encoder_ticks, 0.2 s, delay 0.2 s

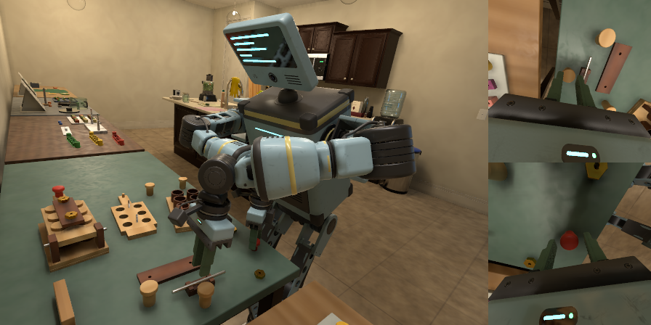R joints 112 -12 -104 94 -93 77 -15, 319 141 34, 0 0 -100, -85 -53 0, 52. L joints 132 38 -117 91 -81 68 45, 574 232 122, 14 -2 -99, -9 -100 0, 24. Torso joints 435. Base. Camera 831 620 512, -64 -71 -31, -76 64 10
3320,1911,868,3117,994,2924,1873,52,3547,2482,712,3088,1124,2826,2555,24,435,0,0,2048

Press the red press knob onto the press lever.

3318,1911,865,3116,991,2921,1868,12,3547,2482,712,3088,1124,2826,2555,24,435,0,0,2048
